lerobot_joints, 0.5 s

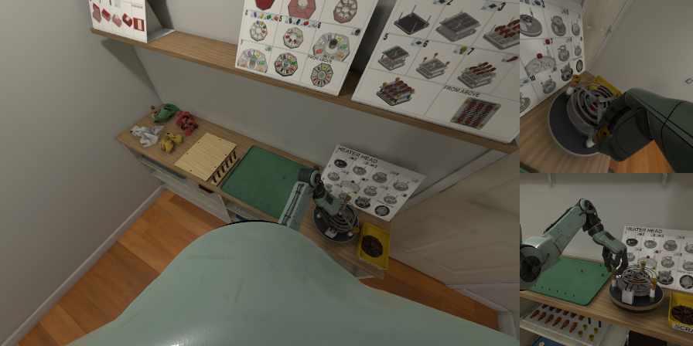R joints 33 9 102 -39 -108 79, 390 -344 1013, 0 0 -100, -58 -82 0, 18, tips 19 36 149, 31 73 149, 7 73 150, -14 51 68. Torso joints 839. Base. Camera 101 -7 1807, 56 -5 -83, -10 -100 0
{"j1.pos": 32.6, "j2.pos": 8.7, "j3.pos": 102.0, "j4.pos": -39.1, "j5.pos": -107.8, "j6.pos": 79.3, "grip.pos": 15, "thumb_x.pos": 18.7, "thumb_y.pos": 36.3, "thumb_z.pos": 148.7, "index_x.pos": 31.3, "index_y.pos": 73.2, "index_z.pos": 149.4, "middle_x.pos": 7.4, "middle_y.pos": 72.6, "middle_z.pos": 149.8, "ring_x.pos": -13.6, "ring_y.pos": 51.3, "ring_z.pos": 67.7, "t1.pos": 839.1, "forward.pos": 0.0, "left.pos": 0.0, "turn_left.pos": 0.0}

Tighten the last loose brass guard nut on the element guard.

{"j1.pos": 37.6, "j2.pos": -0.8, "j3.pos": 113.1, "j4.pos": -28.1, "j5.pos": -87.1, "j6.pos": 46.0, "grip.pos": 28, "thumb_x.pos": 18.8, "thumb_y.pos": 28.9, "thumb_z.pos": 148.5, "index_x.pos": 31.2, "index_y.pos": 80.0, "index_z.pos": 149.6, "middle_x.pos": 7.8, "middle_y.pos": 82.1, "middle_z.pos": 149.9, "ring_x.pos": -13.6, "ring_y.pos": 50.3, "ring_z.pos": 71.7, "t1.pos": 839.1, "forward.pos": 0.0, "left.pos": 0.0, "turn_left.pos": 0.0}
